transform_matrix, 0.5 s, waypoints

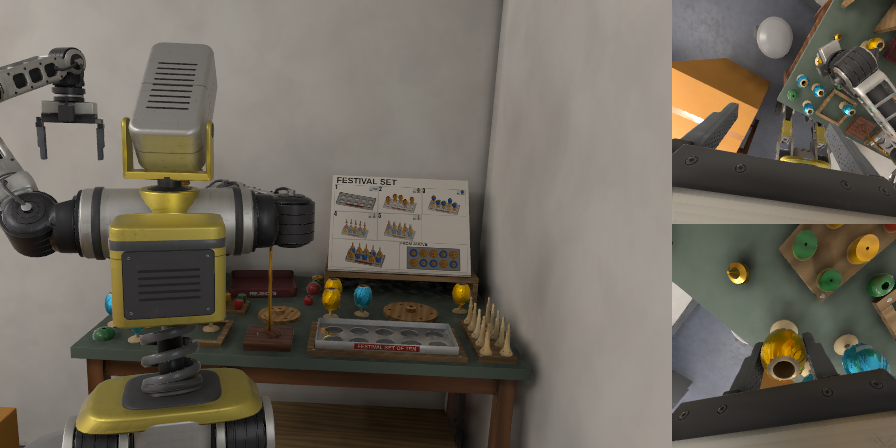R 508 94 70, 0 0 -100, -73 -68 0, 47. L 430 223 423, 0 0 -100, -2 -100 0, 110. Base. Camera -972 -20 547, 94 -27 -20, -27 -96 4
right matrix: 0.680 -0.733 0.002 0.508 -0.733 -0.680 0.001 0.094 0.001 -0.002 -1.000 0.070; gripper: 0.047
left matrix: 1.000 -0.016 0.001 0.430 -0.016 -1.000 -0.002 0.223 0.001 0.002 -1.000 0.423; gripper: 0.110
base: 0.000 0.000 0.000

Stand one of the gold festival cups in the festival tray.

right matrix: 0.657 -0.754 0.003 0.471 -0.754 -0.657 -0.003 0.012 0.004 0.000 -1.000 0.138; gripper: 0.042
